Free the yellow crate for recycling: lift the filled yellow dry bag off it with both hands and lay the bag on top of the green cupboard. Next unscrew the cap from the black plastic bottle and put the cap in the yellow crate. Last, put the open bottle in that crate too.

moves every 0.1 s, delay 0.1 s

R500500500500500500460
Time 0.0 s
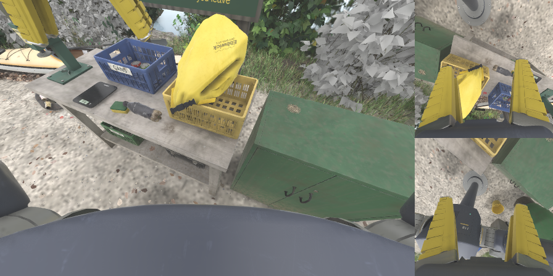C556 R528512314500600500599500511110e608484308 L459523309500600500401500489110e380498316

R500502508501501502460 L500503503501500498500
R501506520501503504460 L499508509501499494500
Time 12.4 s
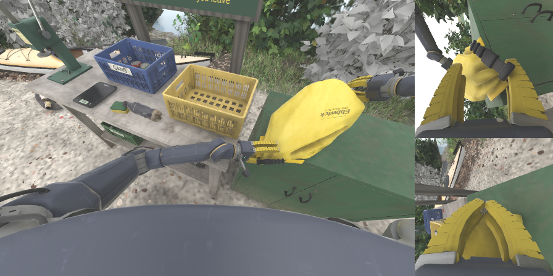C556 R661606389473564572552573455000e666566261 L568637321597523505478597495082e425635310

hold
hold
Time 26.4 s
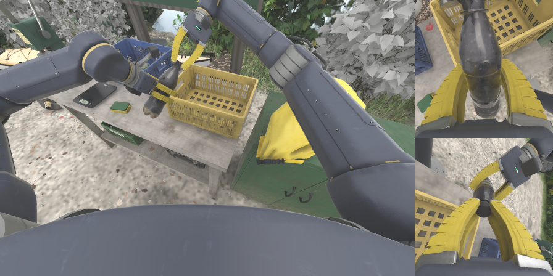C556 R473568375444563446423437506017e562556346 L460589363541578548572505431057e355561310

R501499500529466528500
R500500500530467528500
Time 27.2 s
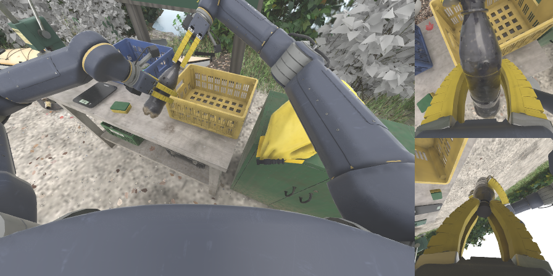C556 R473568375444563446530455416017e562554346 L460589363541578548572505431057e355561310

R501500501529466528500
R500500501529467528500
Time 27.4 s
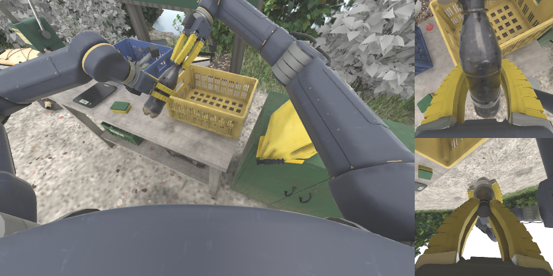C556 R473568375444563446557482420017e563553346 L460589363541578548572505430057e355561310

R500499500529467529500
R500499500530467529500
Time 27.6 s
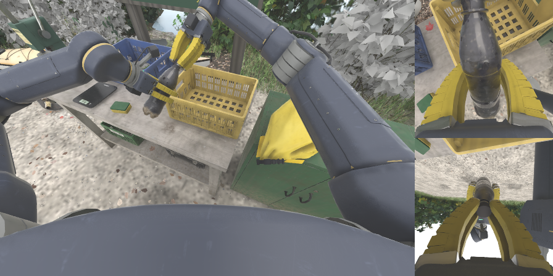C556 R473568376444563446576512436017e562553346 L460589363541578548572505431057e355561310

R501499500528468527500
R502498501518480517500
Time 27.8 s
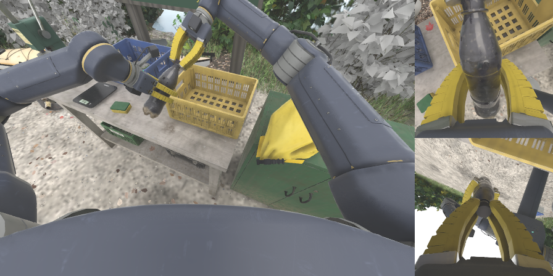C556 R473567376444563446583540461017e563552346 L460589363541577548572505431057e355561310

R503497503
R504496504501499501500
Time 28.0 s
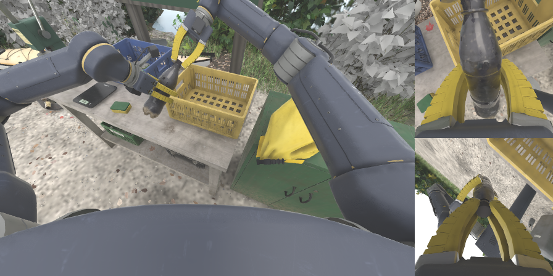C556 R474567376444563446581556482017e563552346 L460589363541577548572505431057e355561310

R503496503
R502498502
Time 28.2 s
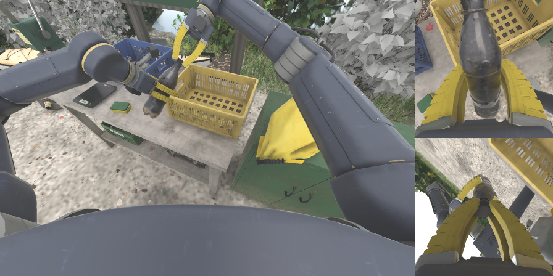C556 R475566377444563446580557484017e563551346 L460589363541577548572505431057e355561310

hold
hold
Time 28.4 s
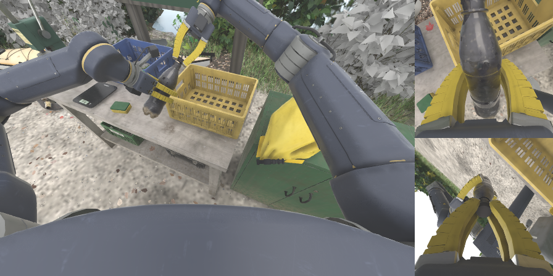C556 R475566377444563446580557484017e563550346 L460589363541577548572505431057e355561310

hold
R503496503496504496500
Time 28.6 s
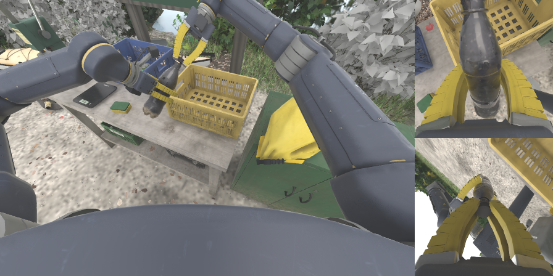C556 R475566377444563446580557484017e563550346 L460589363541577548572505431057e355561310

R509494508493509491500
R518498513493514485500
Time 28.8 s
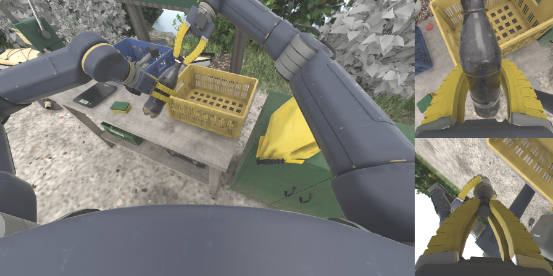C556 R476565378444563446581555481017e563549346 L460589363541577548572505431057e355561310

R527508517497517480500
R536523520505515476500e520490498
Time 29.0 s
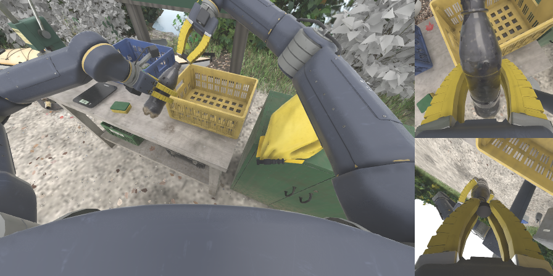C556 R481565381447567449584542467017e564547346 L460589363541577548572505431057e355561310

R542537520513512474500
R544545520518509474500
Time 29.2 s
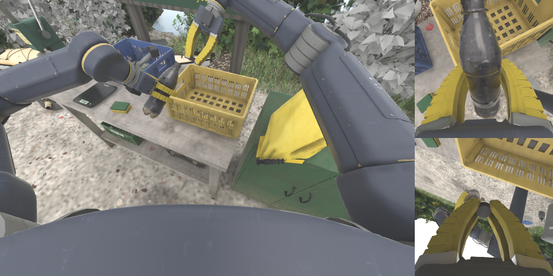C556 R486569384452576456586531460017e568544346 L460589363541577548572505431057e355561310

R543546519519507475500
R540548518518506476500
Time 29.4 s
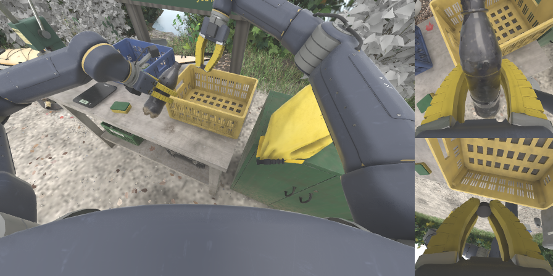C556 R498581390469591473589517457017e574543345 L460589363541577548572505431057e355561310

R536551516516506478500
R527557511512504484500e511521499
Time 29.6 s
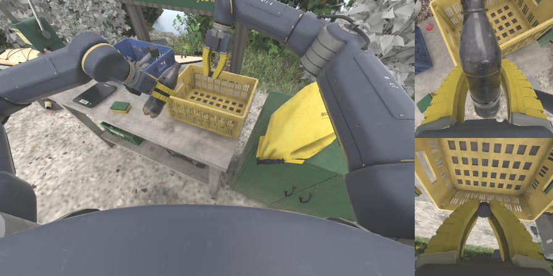C556 R507591393484598486589508454017e578543344 L460589363541577548572505431057e355561310

R515561505507502491500e506533500
R505564501503501496500e502539499
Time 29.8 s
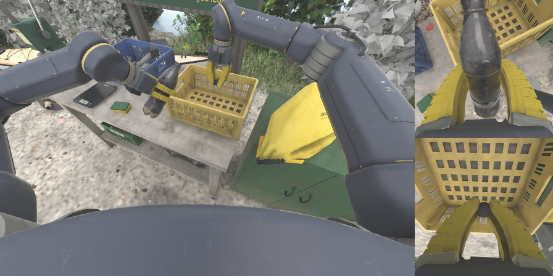C556 R512604395494600493588502452017e581547344 L460589363541577548572505431057e355561310

R500563499e499540498
R499560498e498539497
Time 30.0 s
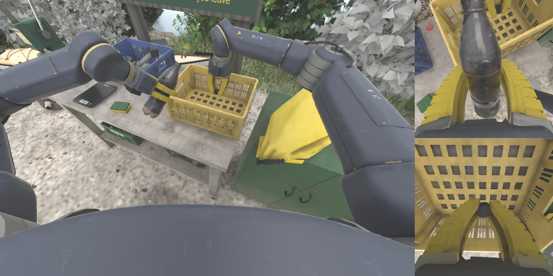C556 R512618395496600495588501452017e581555344 L460589363541577548572505431057e355561310

R499553498e497535496
R499540499
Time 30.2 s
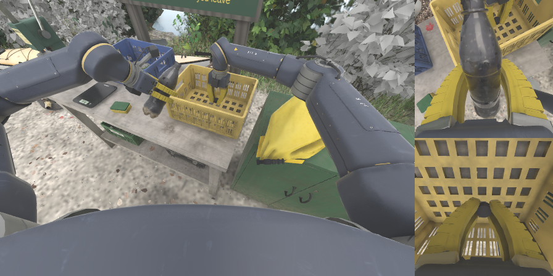C556 R512630395496600495588501452017e581564343 L460589363541577548572505431057e355561310

R499529499
R500520500
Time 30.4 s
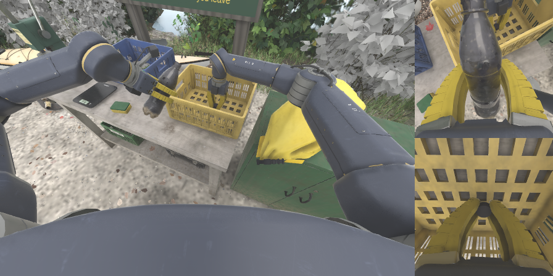C556 R512638395496600495588501452017e580570343 L460589363541577548572505431057e355561310

R500516499
R500508500
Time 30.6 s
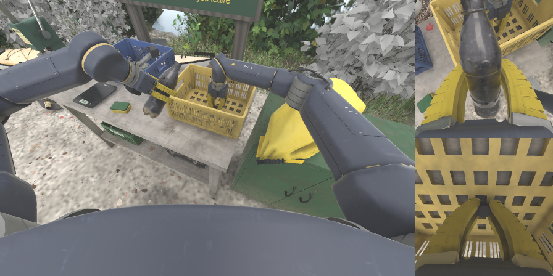C556 R512642395496600495588501452017e579572342 L460589363541577548572505431057e355561310

R499502500
hold
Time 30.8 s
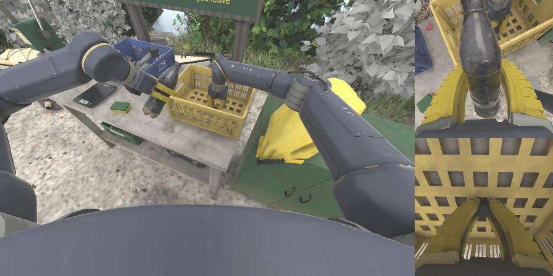C556 R512644395496600495588501452017e579574342 L460589363541577548572505431057e355561310

R500500500
R500500500500500500532
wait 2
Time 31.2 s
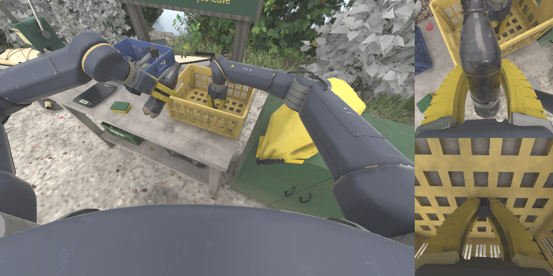C556 R512643395496600495588501452017e579574342 L460589363541577548572505431057e355561310

hold
hold
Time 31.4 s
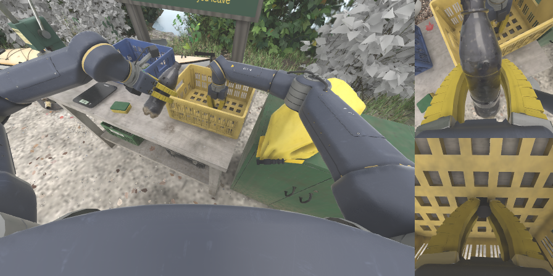C556 R512644395496600495588501452018e579574342 L460589363541577548572505431057e355561310

hold
hold
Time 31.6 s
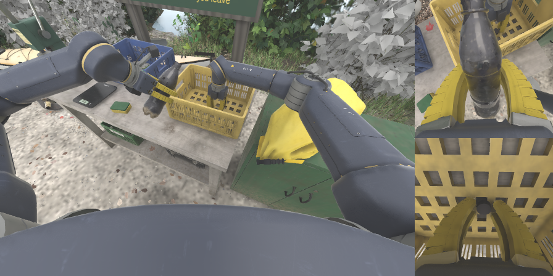C556 R512643395496600495588501452040e579574342 L460589363541577548572505431057e355561310

hold
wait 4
R500498500
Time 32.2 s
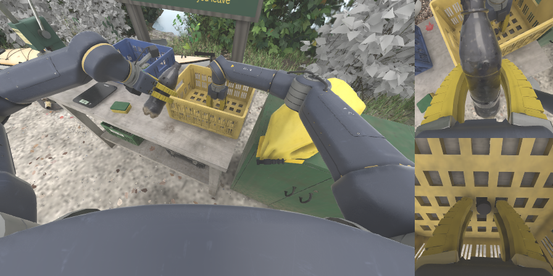C556 R512643395496600495588501452046e579574342 L460589363541577548572505431057e355561310

R501487500
R501472501
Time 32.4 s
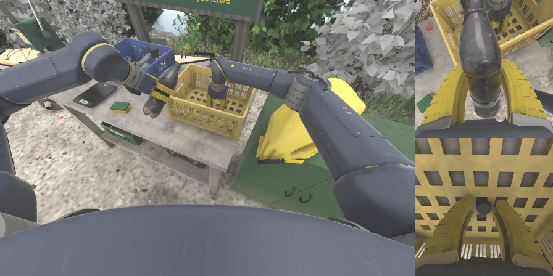C556 R512643395496600495588501452046e579574342 L460589363541577548572505431057e355561310

R501456502
R501445502e504467504 L501500502500500501500
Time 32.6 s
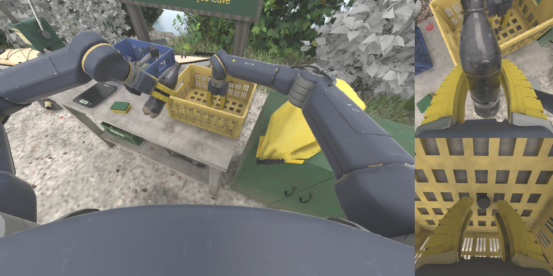C556 R512635395496600495588501452046e580570342 L460589363541577548572505431057e355561310

R502439502499501500500e503464503 L506501510497501504500
R503438502 L514502520494503507500
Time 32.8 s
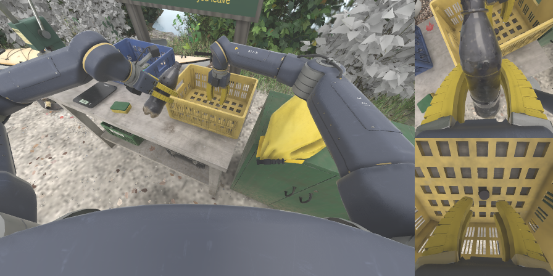C556 R512623395496600495588501452046e581563343 L461589364541578548572505430057e355561311

R508440503499502500500 L522503531491506512500
R517443503499505501500 L527503539489507516500
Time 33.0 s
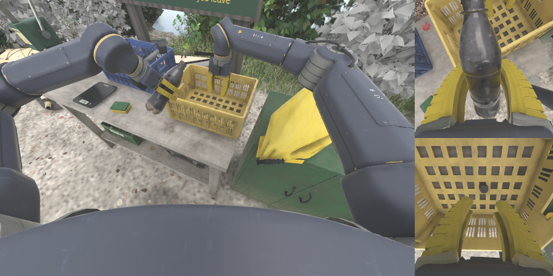C556 R513613396496600495587501451046e582555344 L463589367538581544570505429057e360559316

R534456505498510503500 L531503545487507517500
R549470506498515504500e537488489 L532504547487508518500
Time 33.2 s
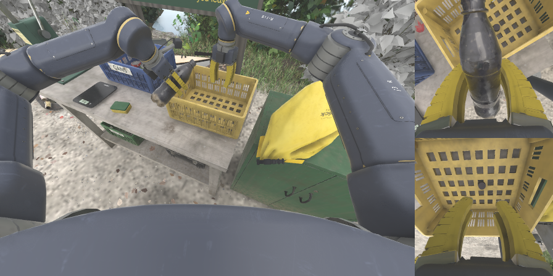C556 R517598396494600495585502447046e584546343 L470590378529590532564507423057e371554326

R554480506498516504500e540497487 L532505545487508518500
R551486505498516503500 L530506543488507517500
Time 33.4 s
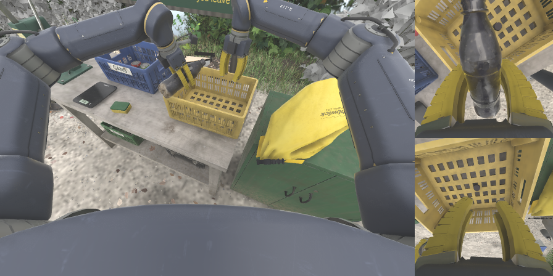C556 R529592398491599494577503437046e592543341 L477591388518596520558506419057e386548336

R542490505498513503500 L526517538490506515500
R532492504498510502500 L521531533492506512500
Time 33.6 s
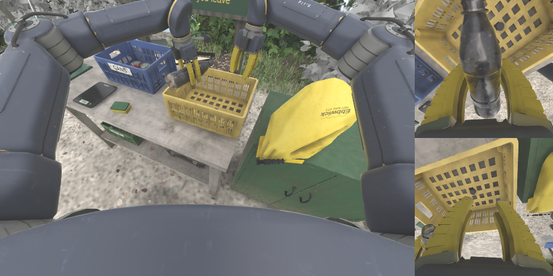C556 R539590399488599494570504429046e600543338 L483593397507599510553505415057e402541343

R518495502 L513546521496504508500
R507498500500502500500 L505555510499501504500
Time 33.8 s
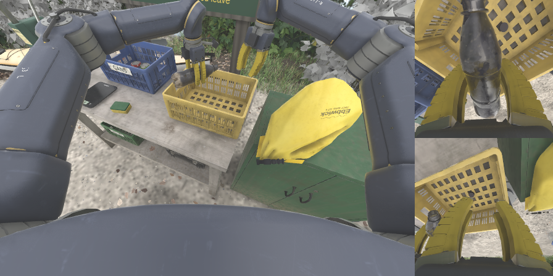C556 R545588399486599493565504424046e605542336 L488601403499600504549504413057e417540347

R500500500 L500560502
L499560501
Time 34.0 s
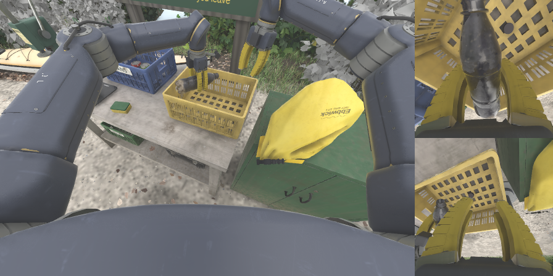C556 R546588399485599493565504424046e606542335 L488609404497600504549505413057e422546349

L499554500e500538499
L499546500
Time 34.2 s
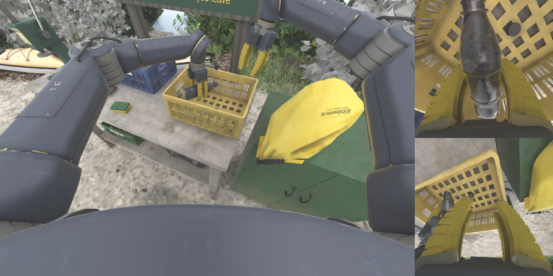C556 R546588400486599494565505424046e606542335 L488625405497600504549505413057e423554349

L500535500
R500500500 L500525500
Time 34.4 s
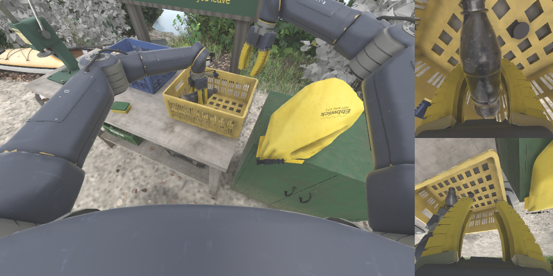C556 R546588400486599494565505424046e606542335 L488632404497600504549505413057e423561349

L500518500
L500515500
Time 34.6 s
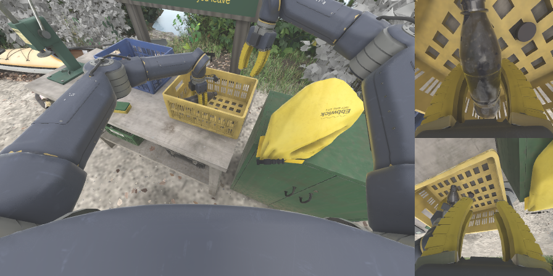C556 R546588400486599494565505424046e606542335 L488639405497600504549505413057e424565348

L500510500
hold
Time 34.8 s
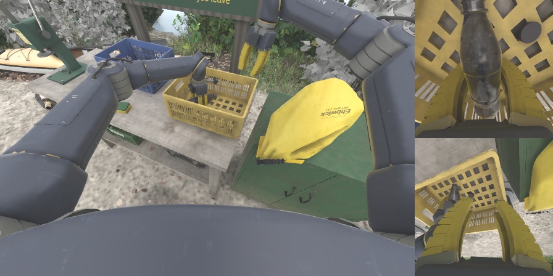C556 R546588400486599494565505424046e606542335 L488642405497600504549505413057e424567348

hold
L500499500500500500528
hold
